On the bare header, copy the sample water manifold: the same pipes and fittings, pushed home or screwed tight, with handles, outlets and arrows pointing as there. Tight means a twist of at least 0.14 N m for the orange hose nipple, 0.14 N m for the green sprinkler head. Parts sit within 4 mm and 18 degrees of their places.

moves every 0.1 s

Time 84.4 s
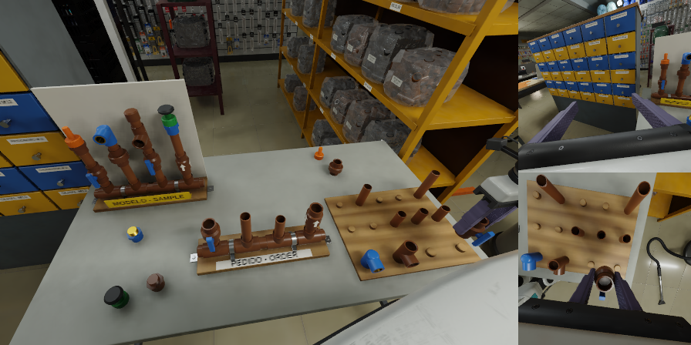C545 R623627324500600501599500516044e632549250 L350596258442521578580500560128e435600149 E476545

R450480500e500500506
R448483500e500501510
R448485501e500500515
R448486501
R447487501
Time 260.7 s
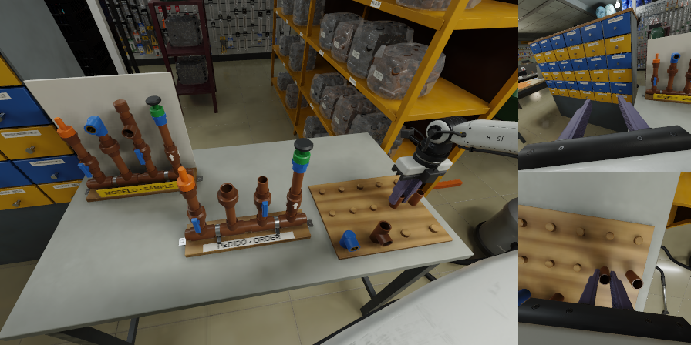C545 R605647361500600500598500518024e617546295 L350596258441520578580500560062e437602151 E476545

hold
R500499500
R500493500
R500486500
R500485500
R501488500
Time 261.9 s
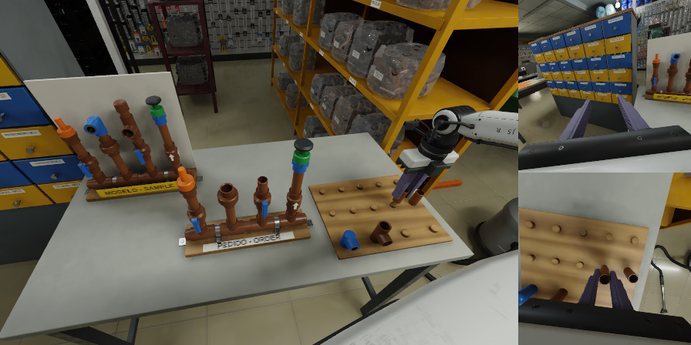C545 R605641361500600500598500518024e619544292 L350596258441520578580500560062e437602151 E476545

R500482500
R499467499
R497455499
R494449499
R492448498
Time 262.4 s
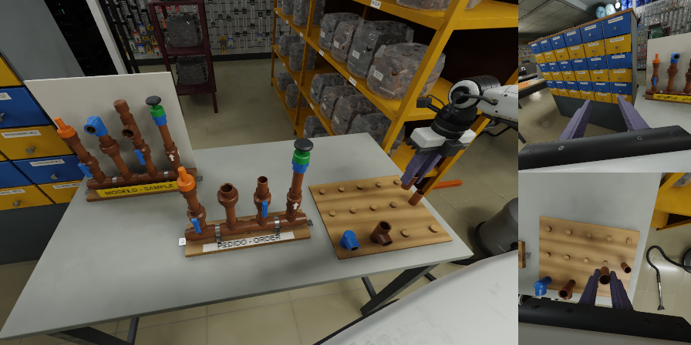C545 R604621360500600501598500518024e622542288 L350596258441520578580500560062e437602151 E476545

R488448497
R484449497
R480450496
R476452495
R471455494
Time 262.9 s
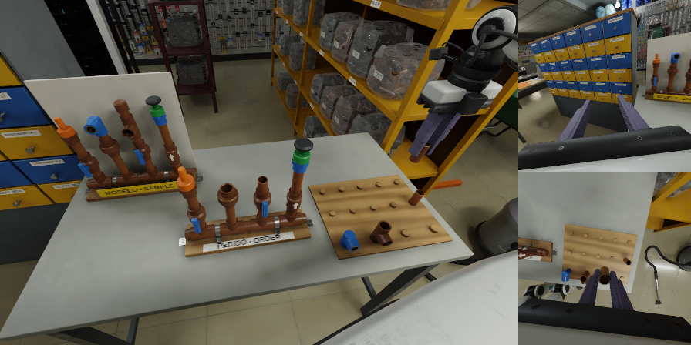C545 R594593358500600501598500518024e621540289 L350596258441520578580500560062e437602151 E476545

R466459494
R462463493e488489516
R459467492e487486517
R456472491
R452477491
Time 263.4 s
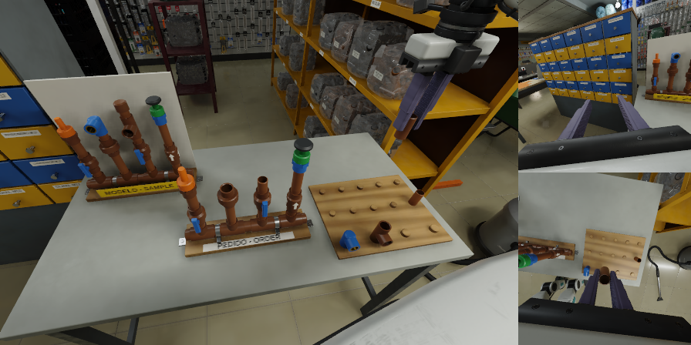C545 R573573353500600501598499518024e615534298 L350596258441520578580500560062e437602151 E476545

R450482491
R449486490
R448490489
R448493490e476485518
R447495490
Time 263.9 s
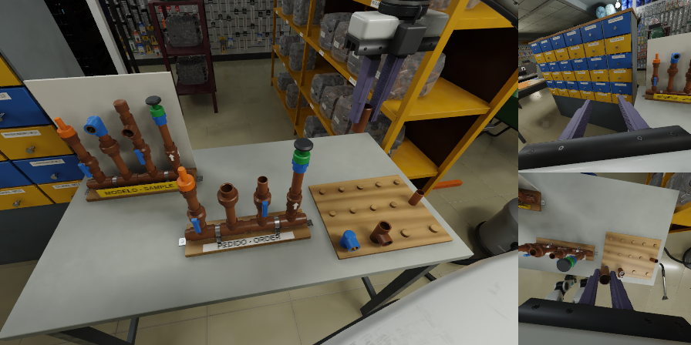C545 R544565347501600500598499518024e602527309 L350596258441520578580500560062e437602151 E476545

R447497490e472483516
R447499490e470484515
R447500490e466486515
R447502490e464489514
R447504490
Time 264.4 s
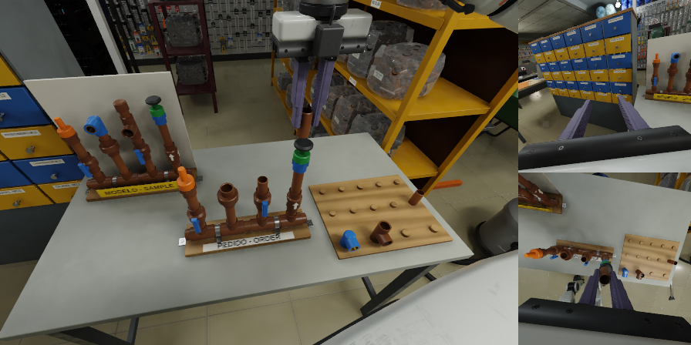C545 R515565341501600500598499518024e582518318 L350596258441520578580500560062e437603151 E476545

R448508490
R449512490
R450518491
R453524492
R461532493
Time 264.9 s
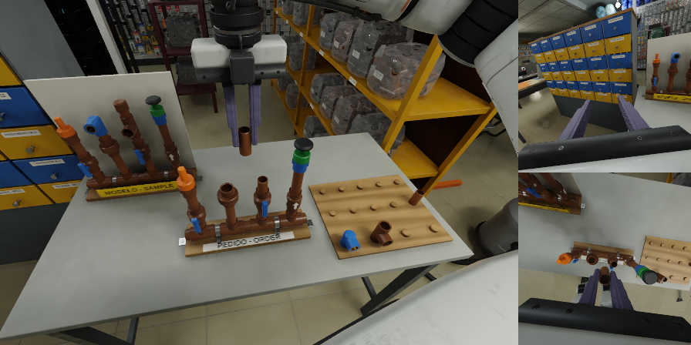C545 R486573335501600500598499518024e559518323 L350596258441520578580500560062e437603151 E476545

R470538494
R481538496
R491532499
R497523500
R499514500
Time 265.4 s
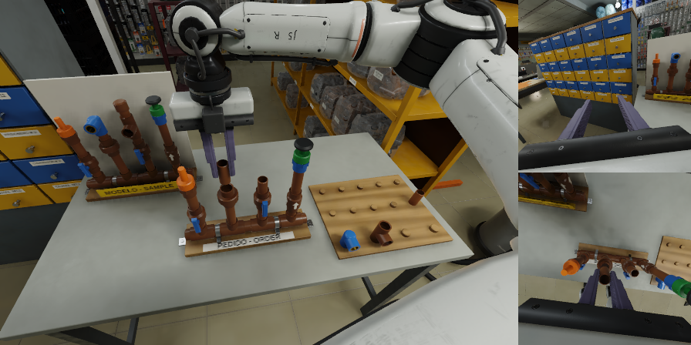C545 R477591333500600500598500518024e551526325 L350596258441520578580500560062e437602151 E476545

R500506500
hold
hold
R501504501
R501508501
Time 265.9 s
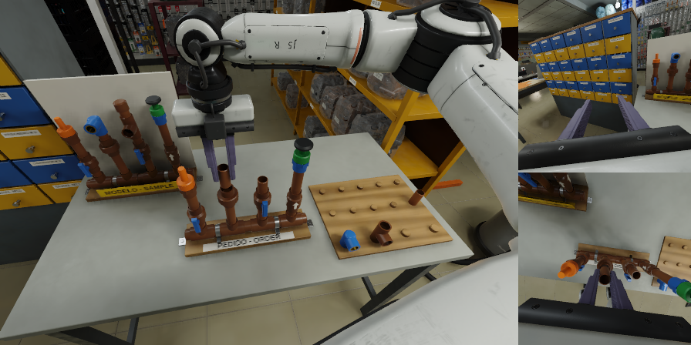C545 R477594333500600500598500518024e552527326 L350596258441520578580500560062e437602151 E476545

R501510501
R500509501e502500500
R500511500
R500512499
R500512500
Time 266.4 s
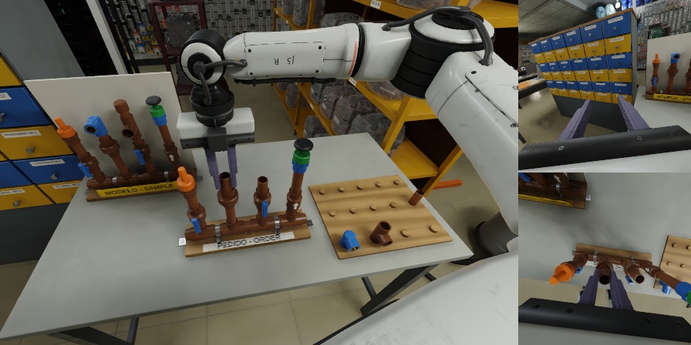C545 R477600333500600500598500518024e552529326 L350596258441520578580500560062e437602151 E476545

R500509500
R500505500
hold
hold
R500502500500500500510
R500500500500500500522
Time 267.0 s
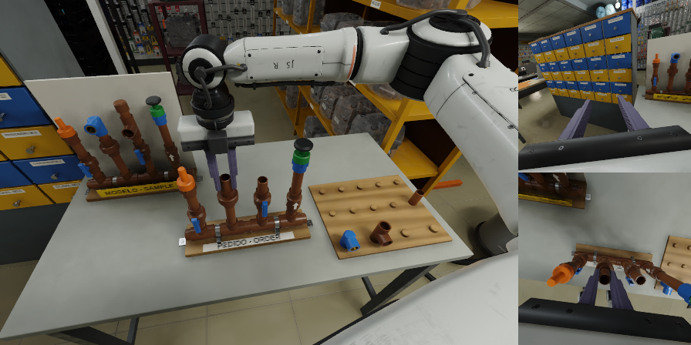C545 R477601333500600500598500518024e552530326 L350596258441520578580500560062e437602151 E476545

R500499500
hold
hold
hold
hold
R500493500
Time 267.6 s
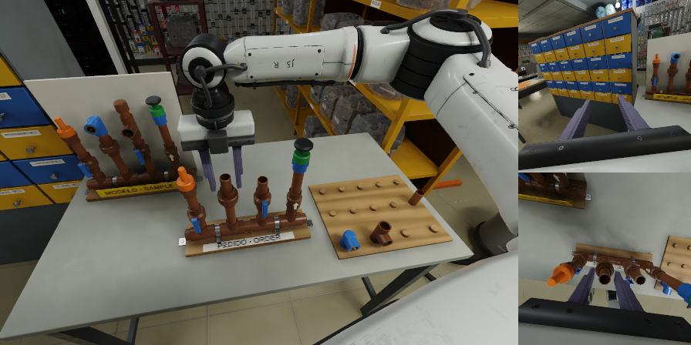C545 R477601333500600500598500518046e552530326 L350596258441520578580500560062e437602151 E476545

R500483500
R501470500
R505459500500500500507
R513455499
R523457498
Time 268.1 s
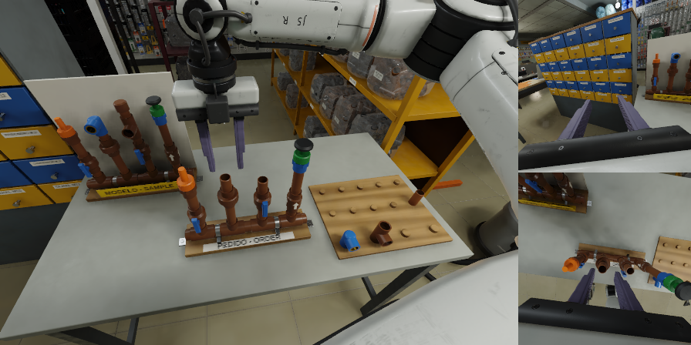C545 R480583333499600501598500518047e555522324 L350596258441520578580500560062e437602151 E476545

R534465498
R542474498499499500500
R548483498
R550490498
R551495498500500499500
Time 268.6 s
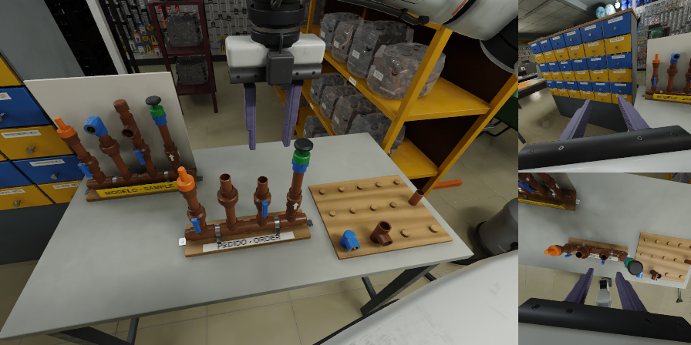C545 R503570333499600500598501519053e576519320 L350596258441520578580500560062e437602151 E476545

R552499498e545506483
R551503498
R551506498
R551508498
R551510497
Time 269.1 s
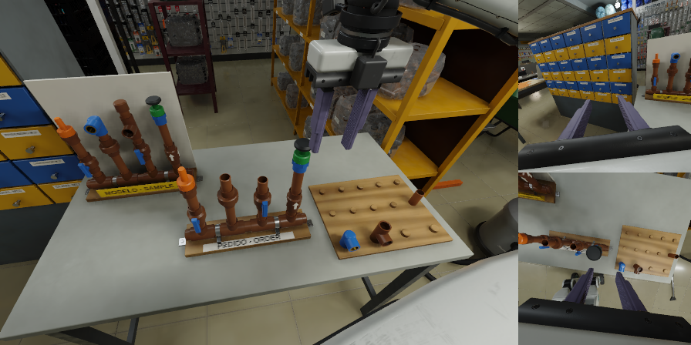C545 R532572332499600501598501518053e601526309 L350596258441520578580500560062e437602151 E476545

R549513497
R548516498
R547521498
R544525498500499499500
R541530498
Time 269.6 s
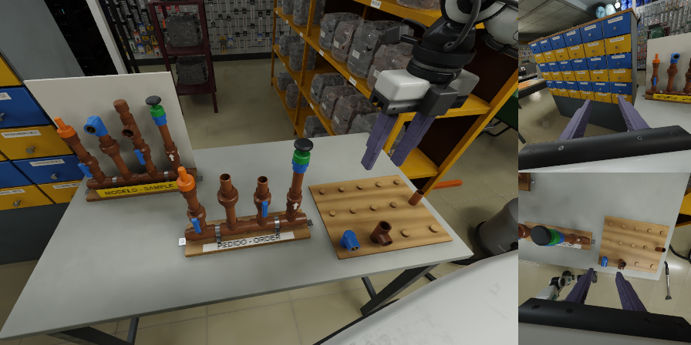C545 R559582331499600500598501519053e619537292 L350596258441520578580500560062e437602151 E476545

R537534499
R533539499
R528542499500500500500
R523545499e507509477
R518547499e505508483
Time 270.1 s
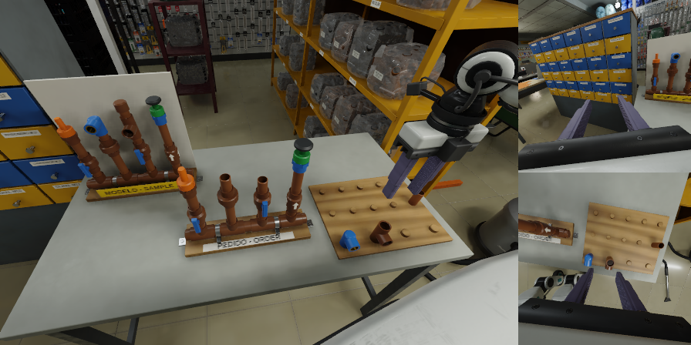C545 R576605331499600500598501520053e627544276 L350596258441520578580500560062e437602151 E476545

R513548500
R510549500
R506544500
R503535500
R501523500
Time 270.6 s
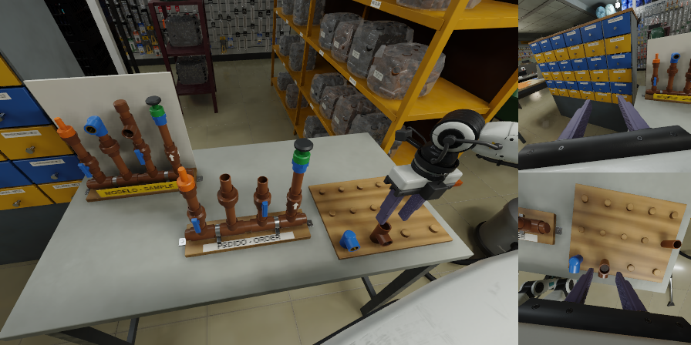C545 R581630331500600500598500520053e628544274 L350596258441520578580500560062e437602151 E476545

R500513500
R500507500
hold
hold
hold
hold
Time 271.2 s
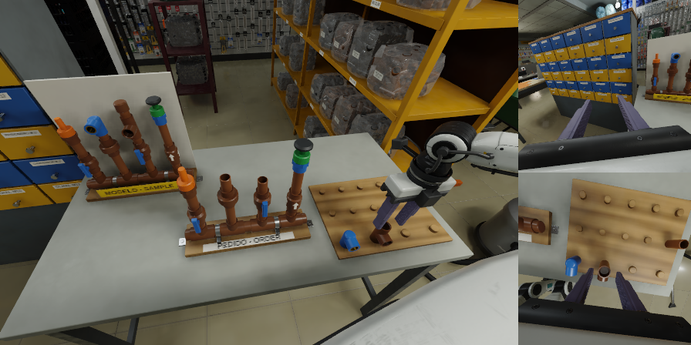C545 R581633331499600500598501520053e628544275 L350596258441520578580500560062e437602151 E476545

R500507500
R499515501
R499522501
R500526500500501500500
R500521500
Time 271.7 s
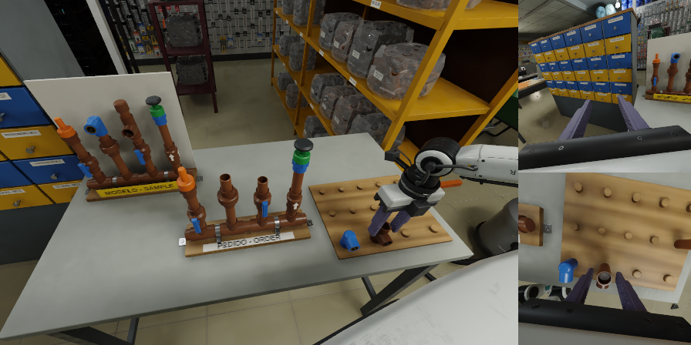C545 R581644331500600500598500519053e626544279 L350596258441520578580500560062e437602151 E476545

R500513500
R501506499
R500502500
R500500500
R500500500500500500460
R500500500500500500460
R500500500500500500460
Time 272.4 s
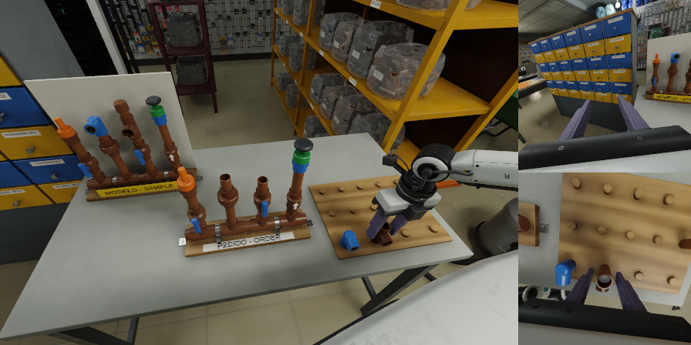C545 R581646331499600500598501519053e625544281 L350596258441520578580500560062e437602151 E476545

hold
hold
R500500500500500500461
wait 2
R500498500
R500492500
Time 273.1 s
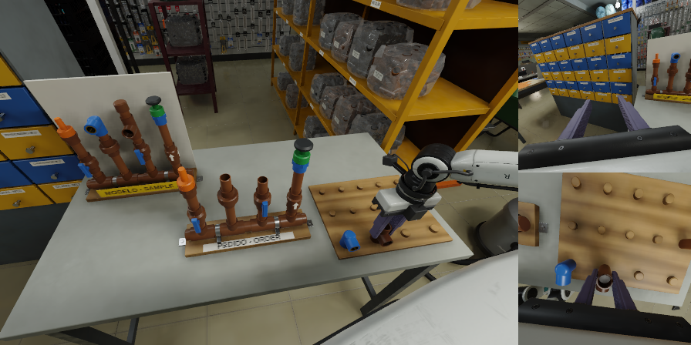C545 R581646331499600500598501519032e625544281 L350596258441520578580500560062e437602151 E476545

R500487500
R500486500
R499487500
R500493500
R500498500
